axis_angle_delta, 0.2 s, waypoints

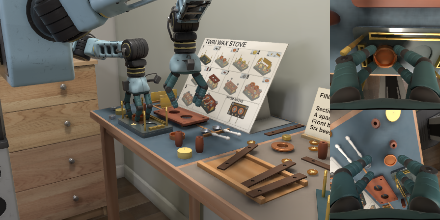R 400 -161 943, 0 0 -100, -91 41 0, 46, tips 19 -31 131, 19 31 131, -19 31 131, -19 -31 131. L 366 69 852, 0 0 -100, 2 -100 0, 30, tips 19 23 130, 19 -23 130, -19 -23 130, -19 23 130. Base. Camera -125 -928 1179, 49 83 -27, 85 -52 -3

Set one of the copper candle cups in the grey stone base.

right position: 0.0 0.0 0.0; thumb: 0.0 0.0 0.0; index: 0.0 0.0 0.0; middle: 0.0 0.0 0.0; ring: 0.0 0.0 0.0
left position: 0.0 0.0 -0.1; rotation: 1.00 -0.03 0.07 0.1; gripper: 3.8; thumb: 0.0 0.5 0.0; index: 0.0 -0.4 0.0; middle: 0.0 -0.3 0.0; ring: 0.0 0.5 0.0
base: 0.0 0.0 0.0
